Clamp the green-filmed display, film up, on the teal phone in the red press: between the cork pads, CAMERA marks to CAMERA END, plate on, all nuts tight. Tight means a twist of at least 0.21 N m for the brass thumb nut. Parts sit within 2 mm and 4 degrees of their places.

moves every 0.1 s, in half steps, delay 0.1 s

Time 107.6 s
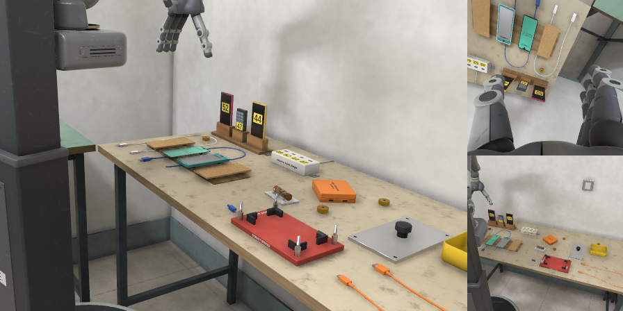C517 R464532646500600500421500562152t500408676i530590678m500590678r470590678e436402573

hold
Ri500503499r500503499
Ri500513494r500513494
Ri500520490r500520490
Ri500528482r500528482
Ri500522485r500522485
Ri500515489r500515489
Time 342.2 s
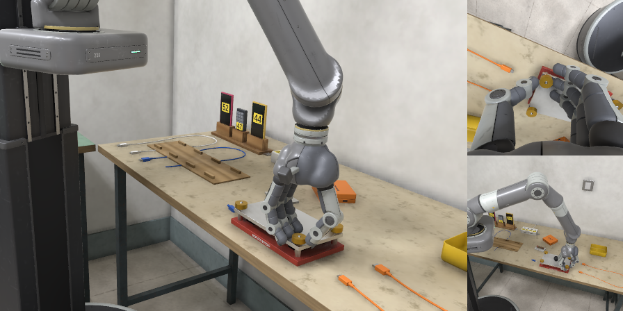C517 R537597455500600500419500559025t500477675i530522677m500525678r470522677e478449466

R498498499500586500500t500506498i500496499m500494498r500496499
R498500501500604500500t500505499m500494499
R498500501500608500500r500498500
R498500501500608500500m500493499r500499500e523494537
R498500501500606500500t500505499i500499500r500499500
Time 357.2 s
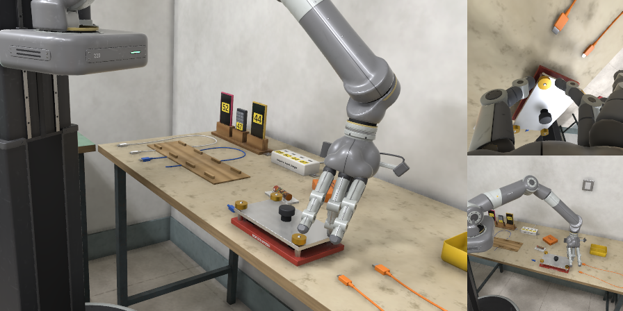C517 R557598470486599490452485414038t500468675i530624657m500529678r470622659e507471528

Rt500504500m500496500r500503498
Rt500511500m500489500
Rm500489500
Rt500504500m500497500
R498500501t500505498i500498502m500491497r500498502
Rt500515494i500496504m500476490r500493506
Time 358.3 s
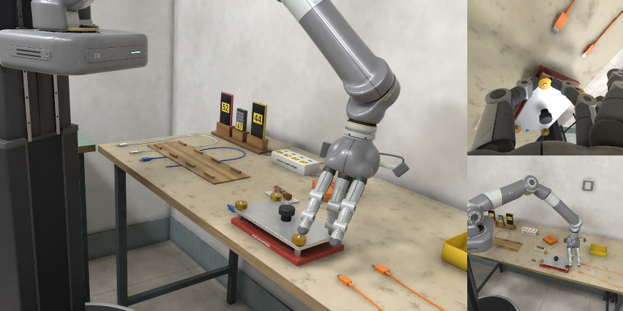C517 R557598470486599491451485414020t500476675i530616664m500520677r470615664e507471528

R500498500497524497500i500492505r500492505
R500498500498524499500i500492505r500492505
R500500500496524499500i500492505r500492505
R500498500495524497500i500492505r500492505
R500498500497524497500i500491504r500494503
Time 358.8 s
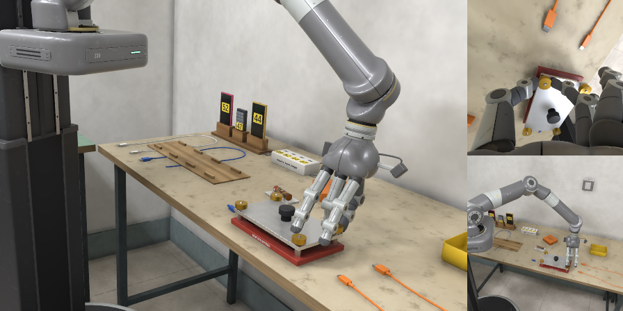C517 R557598470486599491434484426020t500476675i530604672m500520677r470603672e507473530

R500498500498522499500
R500498500498524499500
R500498500495524497500i500498501r500498500
R498498501495524497500
R498498501498522499500t500524490r500498501e501510510
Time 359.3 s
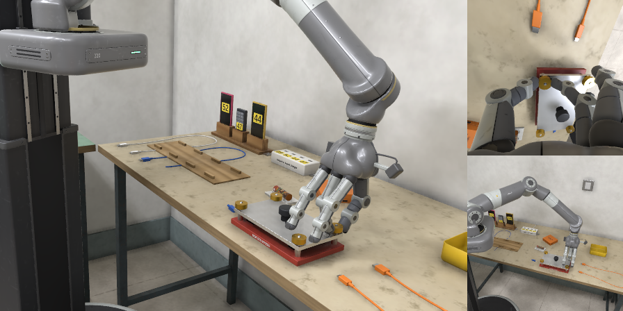C517 R557598470487599491420484442020t500477675i530595676m500520677r470597676e507474532

R500498500498514501500
hold
hold
hold
hold
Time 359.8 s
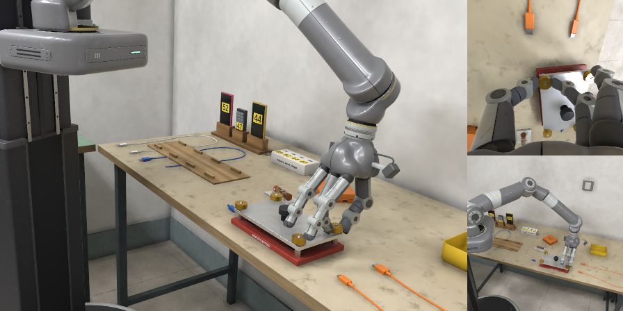C517 R557598470486599491415483451020t500477675i530594676m500520677r470595676e507476534

hold
R498496501
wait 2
Rt500518493m500473488
Rt500505498m500492497
Rt500499500m500501500
Rt500498500m500502500
Rt500497500m500503500
Rt500496500i500502499m500505500r500502499
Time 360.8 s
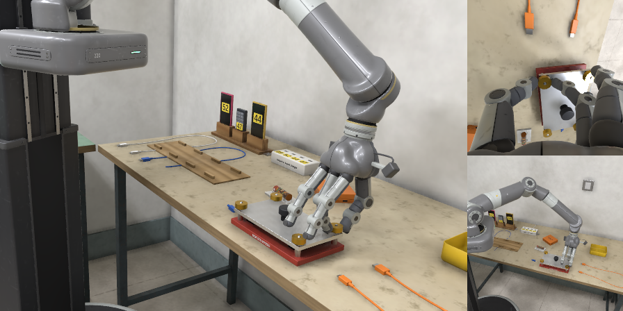C517 R557598470486599490414483451025t500474675i530594676m500523678r470595676e507475534

Rt500494500i500515492m500506500r500515492
Rt500496500i500517491r500522487
Ri500517490r500522485
Ri500515490r500514489
Ri500513490r500510492
